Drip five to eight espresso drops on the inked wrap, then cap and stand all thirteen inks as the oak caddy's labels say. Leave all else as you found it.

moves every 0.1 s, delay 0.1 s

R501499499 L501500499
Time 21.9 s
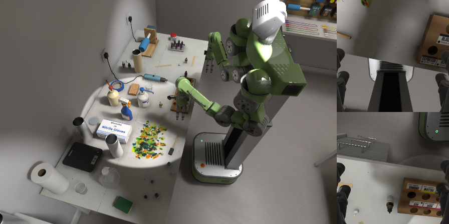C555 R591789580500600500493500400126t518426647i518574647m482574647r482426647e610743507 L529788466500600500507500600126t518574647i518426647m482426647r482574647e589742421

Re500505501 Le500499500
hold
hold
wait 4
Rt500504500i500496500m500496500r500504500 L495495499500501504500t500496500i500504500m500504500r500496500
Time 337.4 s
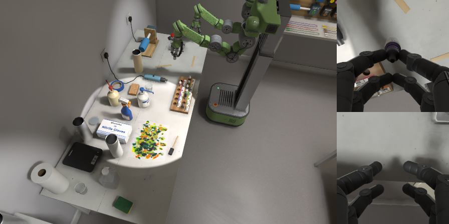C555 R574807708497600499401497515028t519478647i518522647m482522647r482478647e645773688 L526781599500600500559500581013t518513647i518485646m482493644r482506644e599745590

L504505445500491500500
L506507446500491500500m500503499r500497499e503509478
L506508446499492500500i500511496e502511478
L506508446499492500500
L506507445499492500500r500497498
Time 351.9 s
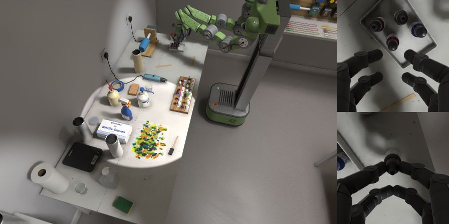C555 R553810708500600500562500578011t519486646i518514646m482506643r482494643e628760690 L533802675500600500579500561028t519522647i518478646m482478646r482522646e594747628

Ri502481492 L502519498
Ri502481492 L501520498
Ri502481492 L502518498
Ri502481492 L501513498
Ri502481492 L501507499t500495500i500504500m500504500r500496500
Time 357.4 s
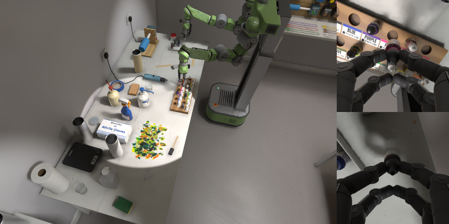C555 R553810707500600500562500578011t518486646i518514646m482506643r482494643e628760690 L536791542500600500487500599012t519514646i518486646m482493643r482508643e606749567

Ri502481491 Li498512496
Ri502481491 Li498511496
Ri502481491 Li498511496
Ri502481491 Li498511496
Ri502481492 Li498511496r500498500
Ri502481492 L501499502t500493498i498510496m500502500
Ri502481491 Li498510496
Ri502481491 Li498510496m500501499r500499499
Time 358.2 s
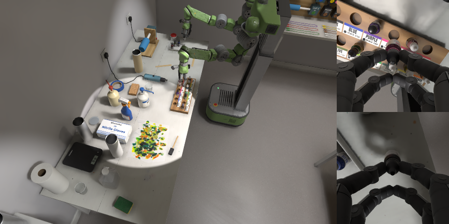C555 R553810707500600500562500578011t518486646i518514646m482506643r482494643e628760690 L536791542500600500486500599012t519514646i518486646m482493644r482507644e606749566

Ri502481491 Lt500495498i498507497m500499500r500502500
Ri502481491 Li498506498m500498500
Ri502481491 L501500501i498507498
Ri502481491 L501504501t500494498i498508497m500501500r500499500
Ri502481492 L501511500t500493498i498510497
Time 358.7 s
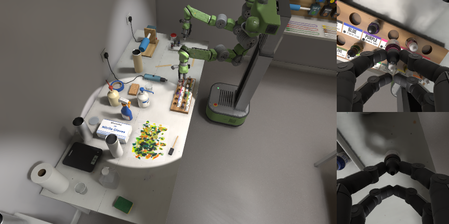C555 R553810707500600500562500578011t518486646i518514646m482506643r482494643e628760690 L536791542500600500486500599013t519514647i518485646m482492644r482509644e606749566

Ri502481492 L500520500i497511496m500503499r500497499
Ri502481491 L500527500500500501500i497510496
Ri502481491 L500531500501500501500i497509497m500501500r500499500
Ri502481491 L500529500t500494497i497508497m500499500r500501500
Ri502481491 L501524500t500494498i497507498m500499501
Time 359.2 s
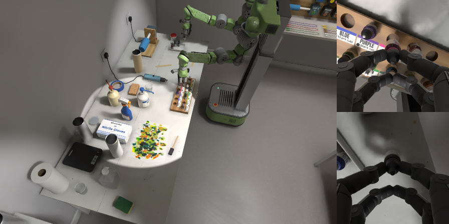C555 R553810707500600500562500578011t518486646i518514646m482506643r482494643e628760690 L535802542499600500486500599012t519514647i518486646m482493644r482508644e607756567

Ri502481491 L501519501t500495498i497507498m500499501r500501501
Ri502481491 L501513501i497508497m500499500
Ri502481492 L501508500i497508497
Ri502481492 L501504500i497507497
Ri502481491 L501502501i497507497
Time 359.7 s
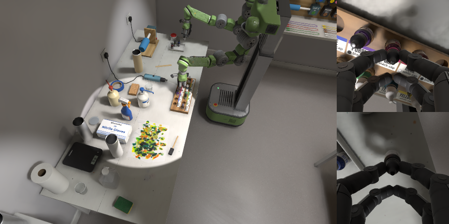C555 R553810707500600500562500578011t518486646i518514646m482506643r482494643e628760690 L535812542499600501486499599013t519514647i518485647m482492644r482509645e608762567

Ri502481491 L502501501t500494498i497508497r500499499
Ri502481491 Lt500493497i497510497m500502499r500497498
Ri502481491 Lt500491497i497512496m500505499r500495498
Ri502481491 Lt500490496i497514495m500507497r500494497
Ri502481491 Lt500494498i498509497m500503499r500497499
Ri502481492 Lt500499500i500501500m500499500r500501500
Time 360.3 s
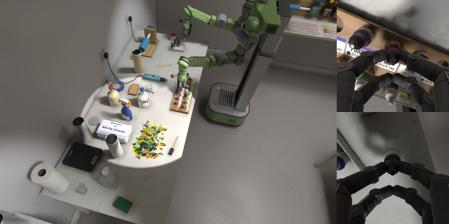C555 R553810707500600500562500578011t518486646i518514646m482506643r482494643e628760690 L535812542499600500486499599012t519514647i518486646m482494643r482507643e608762567

Ri502481492 Lt500501500i500499500m500497500r500502500
Ri502481491 Lt500502500i500498500m500497500r500503500
Ri502481491 Lt500502499i500498499m500497500r500503500
Ri502481491 L501500500t500503500i500497500m500496501r500503501
Ri502481491 Lt500507500i500494500m500492501r500508501
Ri502481491 Lt500505500m500491502r500510502
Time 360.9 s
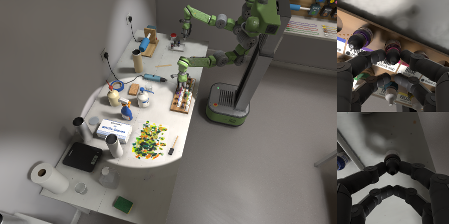C555 R553810707500600500562500578011t518486646i518514646m482506643r482494643e628760690 L535813542499600501486499599019t519518646i518482646m482489644r482511644e608762567

Ri502481492 Li500497500m500491502r500509502
Ri502481492 Lr500506502
R500498502500502500500i502481491 L501497501m500496501
R499495507500505500500i502481491 L501494501
R496489514500510500500i502481491 L501489501r500501500
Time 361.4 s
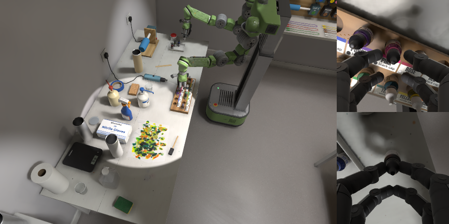C555 R553809708500600500564500577011t518486646i518514646m482506643r482494643e628760690 L535812542499600500486499599027t519522646i518478646m482479646r482521647e608762567

R492481524500517500500i502481491 L500483504e497494501
R489476532500523500500i502481491 L497477510e494493502
R486472538501527501500i502481492 L492472518e490489505
R486471540501528501500i502481492e477482522 L488472526e488486508
R487473536500525501500i502481491e479483522 L484478534e486487512
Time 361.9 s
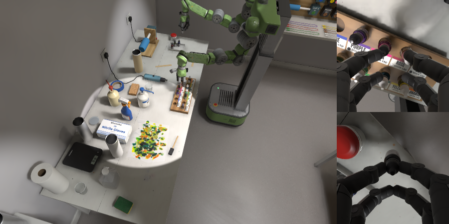C555 R547798723500600501588500548011t518486646i518514646m482506643r482494643e620753697 L532801547499600500486500599027t519522646i518478646m482478646r482522647e606758568

R490479528500520500500i502481491e483484518 L483487538e486490514
R494486518501513500500i502481491e490488511 L484497537e487495514
R498493509501507501500i502481491e495495506 L488503529e490500511
R500496503i502481491e498499502 L492504518
Ri502481492e498501501 L496502509e495500503
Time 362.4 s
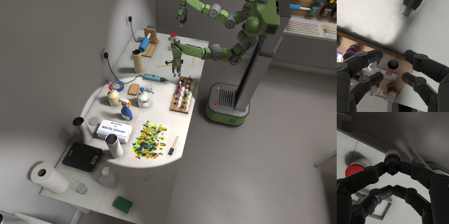C555 R543791734500600501597500523011t518486646i518514646m482506643r482494643e613746704 L524798564499600500486500599027t519522646i518478646m482478646r482522647e599754574

R502499499i502481492e498500500 L500501504e498502502
Ri502481491e498501501 Le498501501
Ri502481491
Ri502481491
Ri502481491
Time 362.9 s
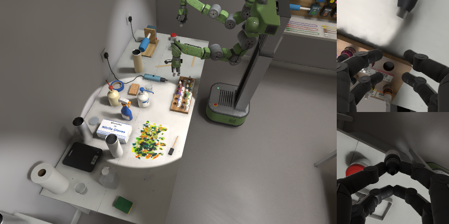C555 R543791734500600501597500523011t518486646i518514646m482506643r482494643e613746704 L523799566499600500486499599027t519522646i518478646m482478646r482522647e599754575

Ri502481491
Ri502481492 L501500499
Ri502481492
Ri502481491
Ri502481491
Ri502481491
Ri502481491
Ri502481491 B500501503
Ri502481492 B501504511
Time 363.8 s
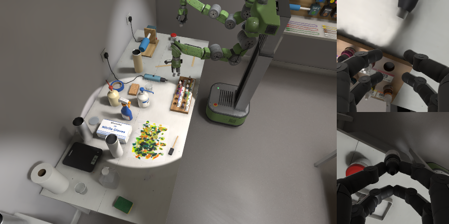C555 R543791734499600501597500523011t518486646i518514646m482506643r482494643e613746704 L523799566499600500486499599027t519522646i518478646m482478646r482522647e599754575

Ri502481492 B501508521
Ri502481491 B501512531
Ri502481491 B501515540
Ri502481491 B502519549
Ri502481491 B502522557
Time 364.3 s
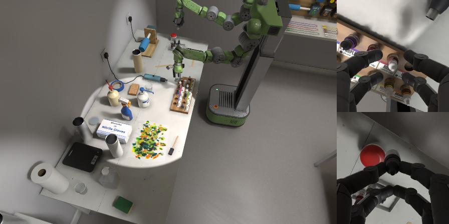C555 R533791717499600500595500532011t518486646i518514646m482506643r482494643e605746694 L527799548499600500478500598027t519522646i518478646m482478646r482522647e602754564

Ri502481491 B502524564
Ri502481492 B501526569
Ri502481492 B501528574
R502498500500500500500i502481492 B502530579
Ri502481491 B502531582
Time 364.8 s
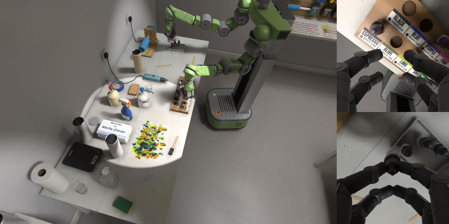C555 R512791667499600500585500553011t518486646i518514646m482506643r482494643e587746661 L546799501499600500456500590027t519522646i518478646m482478646r482522647e615754534

Ri502481491 B502532584
Ri502481491 B501533584
Ri502481491 B502532583
Ri502481491 B502531582
Ri502481491 B502530579
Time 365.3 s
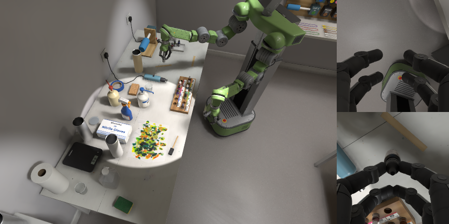C555 R503791596500600500565500576011t518486646i518514646m482506643r482494643e577746614 L586799449499600500431499572027t519522646i518478646m482478646r482522647e642754501

Ri502481491 B501529574
Ri502481491 B501527569
Ri502481492 B502524564
Ri502481492 B502521557
Ri502481491 B502518548
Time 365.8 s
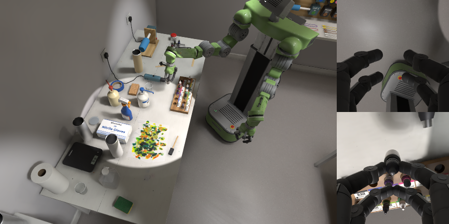C555 R514790535499600500542500591011t518486646i518514646m482506643r482494643e580746572 L633799415499600500414499551027t519522646i518478646m482478646r482522647e672754480

Ri502480491 B501515539
Ri502480491 B501512531
Ri502481491 B501508522
Ri502481491 B501504511
Ri502481491
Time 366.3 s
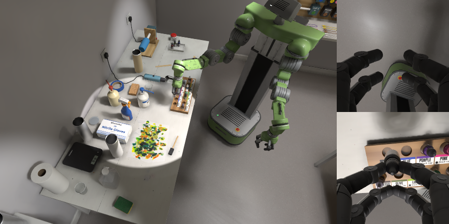C555 R525790506499600500530500595011t518486646i518514646m482506643r482494643e586746551 L659799403499600500408499539027t519522646i518478646m482478646r482522647e690754473

Ri502481491
Ri502481491
Ri502481491
Ri502481491
Ri502481491
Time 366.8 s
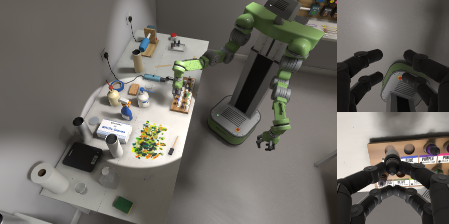C555 R525790505499600500529500596011t518486646i518514646m482506643r482494643e586746550 L660799403499600499408499539027t519522646i518478646m482478646r482522647e690754472

Ri502481492
Ri502481492
Ri502480491
Ri502480491 L501499501
R501500501i502481491
R501504500i502481491
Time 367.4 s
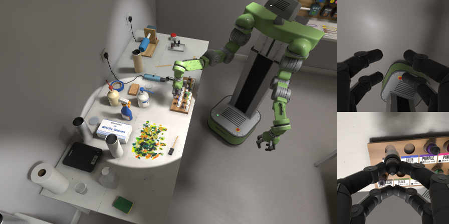C555 R525790505499600500529500596011t518486646i518514646m482506643r482494643e586746550 L660799403499600499408499539027t519522646i518478646m482478646r482522647e690754472

R502509500i502481491
R502518499501500501500i502481491
R502526497i502481491
R503531497501500501500i502481491
R503531498501500501500i502481491
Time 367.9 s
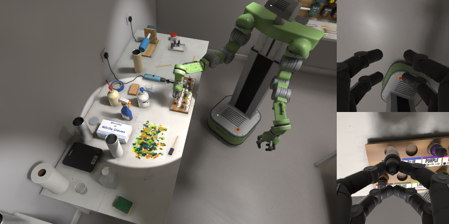C555 R526798504499600501529499596011t518486646i518514646m482506643r482494643e587751550 L660799403499600499408499539027t519522646i518478646m482478646r482522647e690754472

R502527499501500500500i502481491
R501520500i502481491
R501514501i502481492
R501510501i502481492
R500505501i502480491
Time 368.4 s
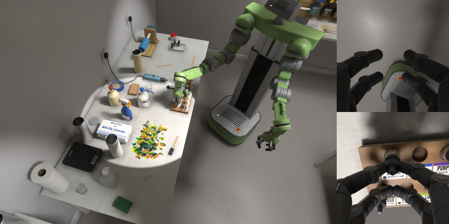C555 R526811503499600503529498596011t518486646i518514646m482506643r482494643e587759549 L660799403499600499408499539027t519522646i518478646m482478646r482522647e690754472

R501502501i502480491
Ri502480491
Ri502481491
Ri502480491
Ri502480491
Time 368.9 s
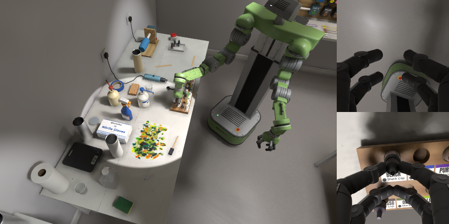C555 R526812503498600503529498596011t518486646i518514646m482506643r482494643e587760549 L660799403499600499408499539027t519522646i518478646m482478646r482522647e690754472

Rt500510496i501485494m500492496r500508496
Rt500503499i500495498m500497499r500503499
Rt500499500i500501500m500501500r500499500
Rt500499500i500501500m500501500r500499500
Rt500498500i500501500m500502500r500498500
Rt500498500i500502500m500502500r500498500
Rt500494500i500506500m500508501r500492501
Rt500494500m500510502r500489502
Rt500496500m500510502r500489502
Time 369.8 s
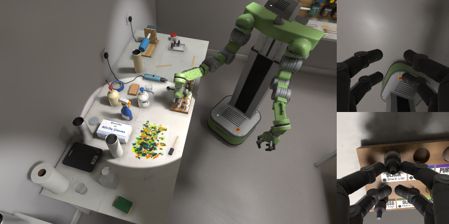C555 R526813503498600503529498596022t518481646i518519647m482512644r482488644e587760549 L660799403499600499408499539027t519522646i518478646m482478646r482522647e690754472

Rm500508502
Rr500496501
R500495501r500497501
R500490502
R501482502
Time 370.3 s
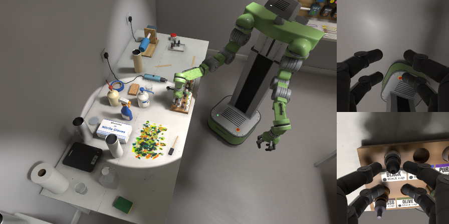C555 R526811503498600502529498596028t518478646i518522647m482521646r482479646e587760549 L660799403499600499408499539027t519522646i518478646m482478646r482522647e690754472

R501475504500501500500
R501472512500503500500m500501500
R500476523500505500500
R500486538500508500500
R499493549500510500500
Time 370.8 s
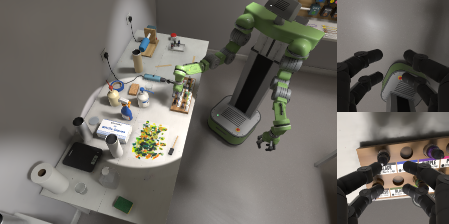C555 R526800509498600502534499594028t518478646i518522647m482522646r482478646e588755552 L660799402499600499408499539027t519522646i518478646m482478646r482522647e690754472

R499498555500511500500
R499500557500512500500
R499501558500513499500
R499501558500513499500
R498501558500513499500
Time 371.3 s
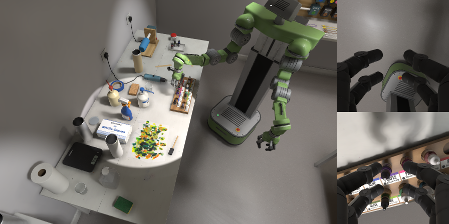C555 R525799538498600501553500585028t518478646i518522647m482522646r482478646e593759568 L660799403499600499408499539027t519522646i518478646m482478646r482522647e690754472

R498501558501512500500 L500499501
R499501558501512500500
R499501558500513500500
R498500558500513499500
R498500558500512499500
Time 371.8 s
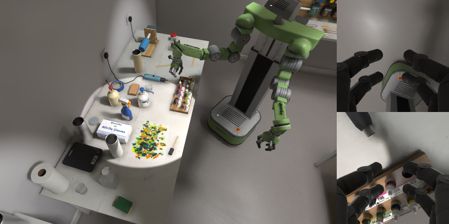C555 R524800568498600501571501570028t518478646i518522647m482522646r482478646e597761581 L660799403499600499408499539027t519522646i518478646m482478646r482522647e690754472

R499501557500512500500
R499501557500512500500
R498500557501512500500
R498500557501513500500
R498500558500513500500
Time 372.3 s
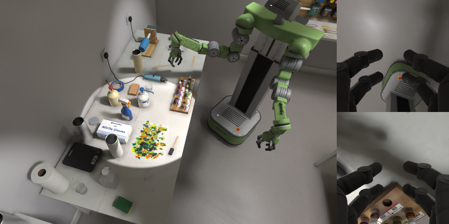C555 R523800598499600501585500553028t518478646i518522647m482522646r482478646e597761593 L660799403499600499408499539027t519522646i518478646m482478646r482522647e690754472

R498500558500512500500
R499500557501512500500
R499500557501512500500
R498499557500512500500
R498500558500513500500
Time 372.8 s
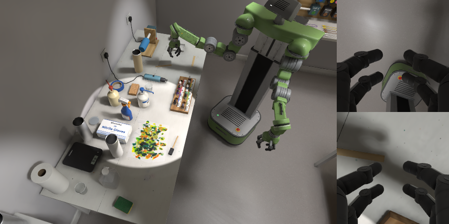C555 R522801628500600500595500532028t518478646i518522647m482522646r482478646e593760606 L660799403499600499408499539027t519522646i518478646m482478646r482522647e690754472

R498500558501513501500
R498500557501512501500
R498499558500512501500
R499499557500512500500
R499499552501511500500
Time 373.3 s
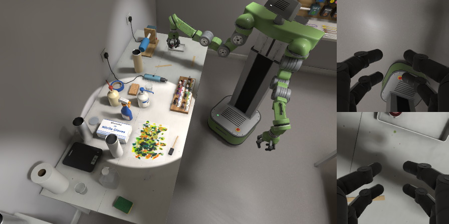C555 R520801659500600499600500510028t518478646i518522647m482522646r482478646e586757621 L660799403499600499408499539027t519522646i518478646m482478646r482522647e690754472

R499499544501510501500
R499499530501507501500
R500499517501504501500
R500499507
hold
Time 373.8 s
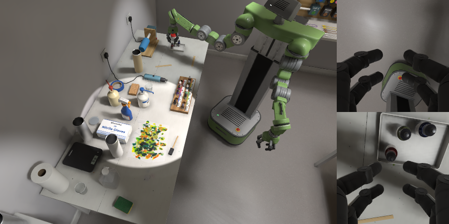C555 R520801676500600500600499496028t518478646i518522647m482522646r482478646e582752633 L660799403499600499408499539027t519522646i518478646m482478646r482522647e690754472

hold
hold
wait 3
R502499499
hold
hold
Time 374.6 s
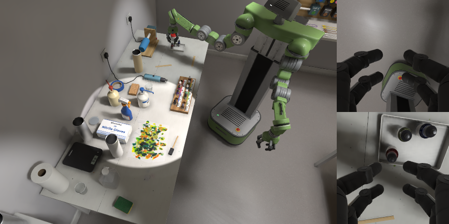C555 R519801676500600500600500497028t518478646i518522647m482522646r482478646e582752633 L660799403499600499408500539027t519522646i518478646m482478646r482522647e690754472

hold
R501504499
R500510499
R500518499
R500522499
R501521499
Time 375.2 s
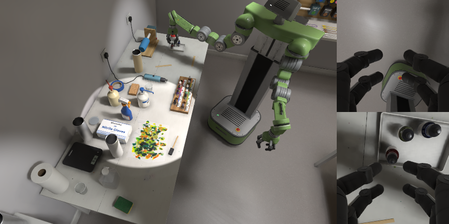C555 R519805676500600500600500497028t518478646i518522647m482522646r482478646e582755633 L660799403499600499408500539027t519522646i518478646m482478646r482522647e690754472

R501516500t500502500i500497500m500498500r500503500
R501510500t500507500i500494500m500492500r500505500
R501504500t500509500m500496500
Rt500504500i500494500m500495500r500505500
Rt500504500i500495500m500495500r500505500
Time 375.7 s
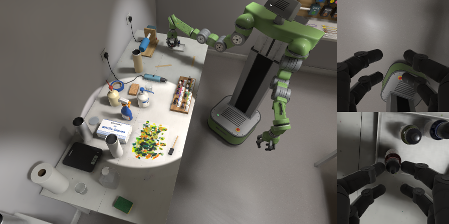C555 R519813675500600500600500497018t518484646i518518647m482517646r482482647e582759633 L660799403499600499408500539027t519522646i518478646m482478646r482522647e690754472

Rt501500500i500498499m500498500r500502500
Rt500512496i500483493m500485494r500515494
Rt500522489i500469483m500473485r500527485
Rt500524487i500467481m500472483r500529483
Rt500520490i500471485m500482490r500518490
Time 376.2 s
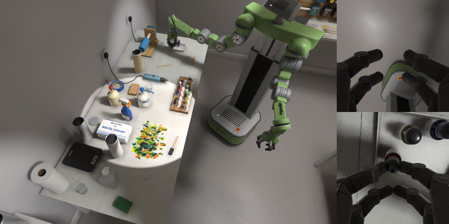C555 R519813675500600500600500497011t518487646i518514646m482506643r482494643e582760633 L660799403499600499408500539027t519522646i518478646m482478646r482522647e690754472

Rt500513495i500481492m500492497r500509497
Rt500506498i500490497m500500501r500500501
R502495500
R502490500i500490497
R504482497i500490497m500499500r500501500
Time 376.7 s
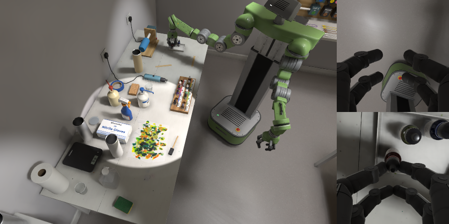C555 R519813675500600500600500497012t518487646i518515647m482507644r482493644e582759633 L660799403499600499408500539027t519522646i518478646m482478646r482522647e690754472

R508475493t500506498i500491497m500501500r500499500
R516473485
R523474478t500505498i500492497m500501500r500499500
R527479474t500507498i500490497m500499500r500501500
R526484474t500508497i500488496m500497499r500503499
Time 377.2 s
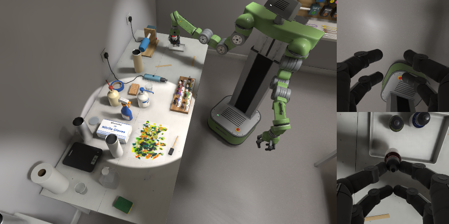C555 R524802670499600501600501497013t518486647i518515647m482508644r482492644e587758628 L660799403499600499408500539027t519522646i518478646m482478646r482522647e690754472

R520491480t500510496i500486494m500495498r500505498
R513495488r500505498
R506498495t500506498i500491497m500501500r500499500
Rt500505498i500493498m500503501r500497501
R501499500t500504498i500494498m500503501
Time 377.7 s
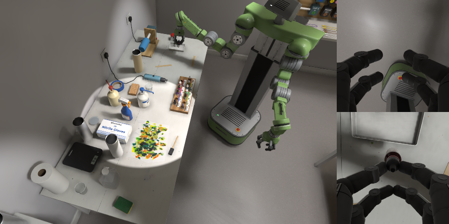C555 R533797661499600501600501497012t518487647i518515647m482507644r482493644e595758622 L660799403499600499408500539027t519522646i518478646m482478646r482522647e690754472

R502499500499500500500
hold
R501499500t500505498i500493497
Rt500506498i500491497m500499500r500501500
R501495500t500507498m500498500r500502500e500494499 L501496500e500497499
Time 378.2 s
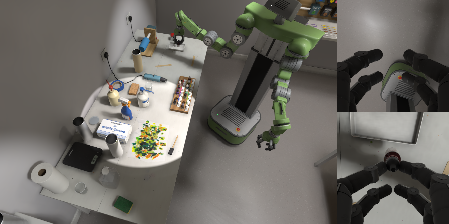C555 R533797661500600500600500497013t518486646i518515647m482509644r482491644e595758622 L660799403499600499408499539027t519522646i518478646m482478646r482522647e690754472

R501490500m500498499r500502499e500489499 L501490500e500491499
R501483500e500483499 L502484500e500484500
R502478500t500505498e500479499 L502479500e500479500
R502472500i501492497m500501501r500499501e500475499 L501474500e500474499
R502470500i501493497m500502501r500498501e499472500 L501470500e499472499
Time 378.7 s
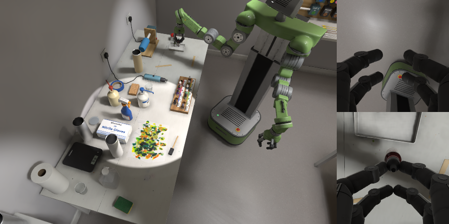C555 R533791661500600500600500497012t518487647i518515647m482508644r482493644e595751622 L660792403499600499408500539027t519522646i518478646m482478646r482522647e690748472

R501471500t500504498i501493498e499473500 L501471500e499473499
R501475500e499476500 L502475500e500476500
R501477500i501493498e499478499 L502479501e500478500
R501475500t500505498i501492497e500477499 L501477501e500477500
R501476500i501492497m500499500e500477499 L501476500e499477499
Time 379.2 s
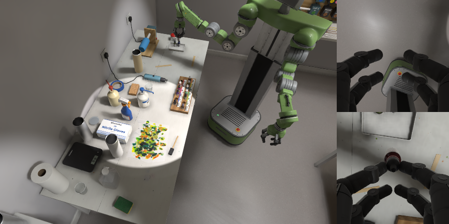C555 R533777661500600500600500497013t518486646i518515647m482509645r482491645e595737622 L660779403499600499408499539027t519522646i518478646m482478646r482522647e690735472

R501477500t500506498i501492497r500501500e500478499 L502477500e499478499
R502477500i501492497e500478500 L502478500e500478499
R502476500i501492497e500477500 L501478500e500477499
R502476500i501492497e500477500 L501477500e499477499
R501478500i501492497e499478500 L502478500e500478500
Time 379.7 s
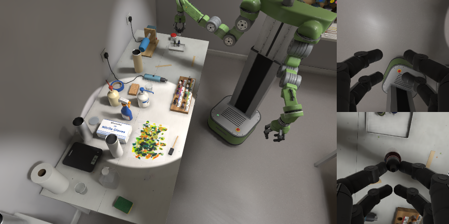C555 R533765661500600500600500497013t518487646i518515647m482509645r482492645e595725622 L660766403499600499408499539027t519522646i518478646m482478646r482522647e690723472

R501479500t500504498i501494498m500502500r500498500e499479500 L502479500e500479500
R501481500i501494498e500482499 L501482500e500482500
R502486500i501494498m500501500e501486499 L501487500e500486500
R502493500t500506498i501491497m500498499r500502499e500493499 Le500492500
Rt500508498i501490497m500496499r500504499
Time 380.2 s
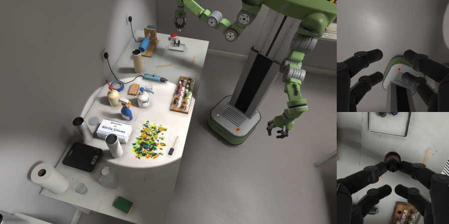C555 R533755661500600500600500497013t518486646i518515647m482510645r482490645e595715622 L660757403499600499408500539027t519522646i518478646m482478646r482522647e690713472

Ri501489496
Ri501489496
Rt500505498i501492497m500501500r500499500
Rt500504498i501494498m500503501r500497501
R501500495500504500500t500503498i501495498m500504501r500496501
